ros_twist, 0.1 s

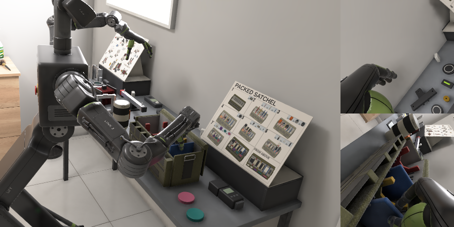R 469 -185 144, 34 10 -93, -16 99 4, 0, tips 15 36 124, 16 54 126, 7 45 62, -10 43 56, -22 42 51. L 420 354 372, 17 -2 -99, -97 17 -17, 96, tips 15 12 123, 21 -106 124, 4 -106 125, -13 -107 122, -28 -104 102. Base. Camera -80 -1362 814, 35 85 -38, 93 -34 12

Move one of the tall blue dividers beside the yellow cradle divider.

right_twist: {linear: {x: 0.000, y: 0.000, z: 0.000}, angular: {x: 0.00, y: 0.00, z: 0.00}}
right_gripper: {position: 0.000}
right_thumb: {thumb_x: -0.035, thumb_y: -0.241, thumb_z: 0.101}
right_index: {index_x: -0.049, index_y: 0.246, index_z: 0.128}
right_middle: {middle_x: 0.000, middle_y: 0.000, middle_z: 0.000}
right_ring: {ring_x: 0.000, ring_y: 0.000, ring_z: 0.000}
right_little: {little_x: 0.000, little_y: 0.000, little_z: 0.000}
left_twist: {linear: {x: 0.000, y: 0.000, z: 0.000}, angular: {x: 0.00, y: 0.00, z: 0.00}}
left_gripper: {position: 0.096}
left_thumb: {thumb_x: 0.000, thumb_y: 0.000, thumb_z: 0.000}
left_index: {index_x: 0.000, index_y: 0.000, index_z: 0.000}
left_middle: {middle_x: 0.000, middle_y: 0.000, middle_z: 0.000}
left_ring: {ring_x: 0.000, ring_y: 0.000, ring_z: 0.000}
left_little: {little_x: 0.000, little_y: 0.000, little_z: 0.000}
cmd_vel: {linear: {x: 0.000, y: 0.000}, angular: {z: 0.00}}
